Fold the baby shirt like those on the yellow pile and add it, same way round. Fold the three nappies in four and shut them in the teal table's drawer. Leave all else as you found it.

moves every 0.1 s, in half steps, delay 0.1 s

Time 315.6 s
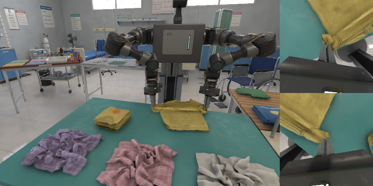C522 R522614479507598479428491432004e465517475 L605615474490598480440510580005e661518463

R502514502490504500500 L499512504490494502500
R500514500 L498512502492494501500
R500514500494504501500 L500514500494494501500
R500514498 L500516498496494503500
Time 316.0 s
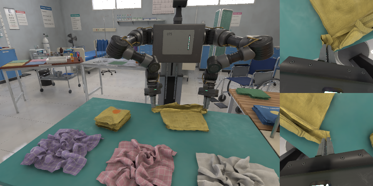C522 R522617479507596472426487435004e468521474 L605617474490596473437515576005e658521463

R502514500496504499500 L500516498
R502514498 L499514496498496502500
R500512498498502498500 L497512496498496500500
R499510496498502500500 L497510496498496500500
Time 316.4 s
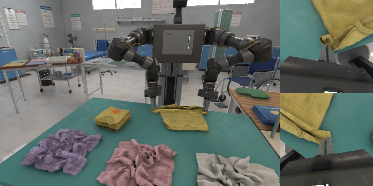C522 R523620479507595470424485437004e469524474 L605620474489595471434515574005e659525463

R499508496498502500505 L500508498498498500505
L502504498
R500502498500500500515 L502502498500500500515
L502500498500500500500
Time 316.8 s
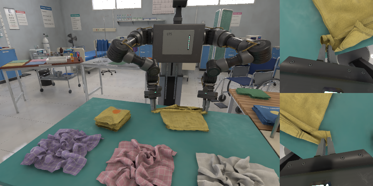C522 R522621478506595469423485437008e469526475 L605621473490595470433516573009e659526464

R498498498500500500510 L502498498500500500510
R498498498 L502498498
R496498499 L504498497
R495494497502498500500 L506494497502502500500
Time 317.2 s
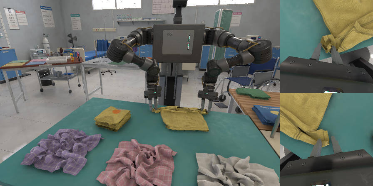C522 R522621478506595469424485437032e468526475 L605621473490595470433516572033e659526464

R493486495504496501500 L505486495504504499500
R491476493506492501500 L507476493506508497500
R487468492509488503503 L511468490510510496503
R486460490511486502500 L512462488512514496500
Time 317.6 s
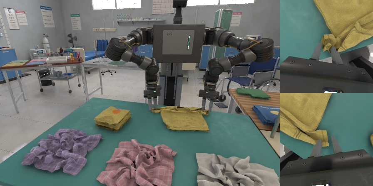C522 R521619477507596471425486435032e466523475 L606619472489595472435515574033e662524464

R486458490513484504500 L512458488513514496500
R486458490515484504500 L512458488513514496500
R486460490512484502500e477450510 L513460490512514496500
R489466492510488500500 L509466490510512496500e513460504
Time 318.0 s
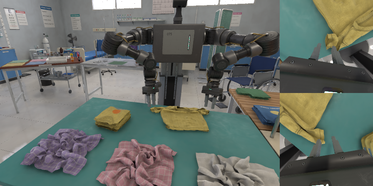C522 R518611476507598479432490427035e460515477 L609612470490598481442510581036e667515465

R491476495508490501500 L507474495508510499500e511468502
R495486497
L502496500
R500498500
